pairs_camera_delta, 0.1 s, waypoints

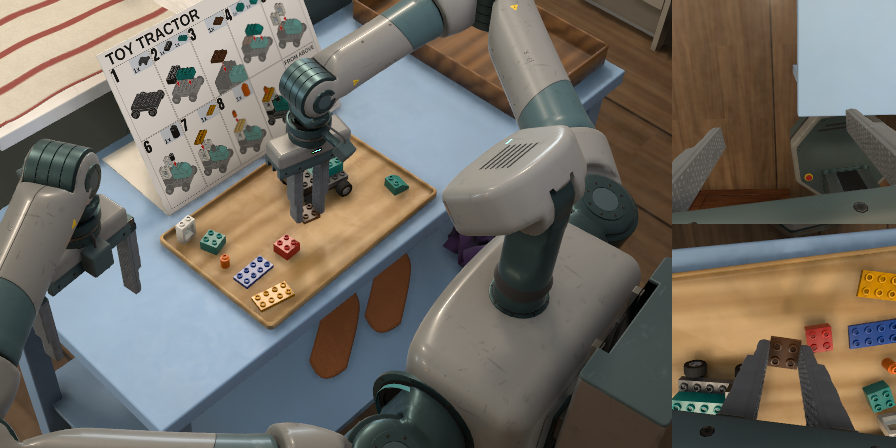R -47 -25 1752, -3 68 73, -85 37 -38, 31. L -315 118 1380, -3 67 74, 61 -57 55, 128. Camera 1358, 3 -67 -74

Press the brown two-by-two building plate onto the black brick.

R: position x=-4 y=-35 z=+18 rotation rx=+0.5 ry=-1.2 rz=-1.1 grip=-29 | L: position x=+0 y=+0 z=+0
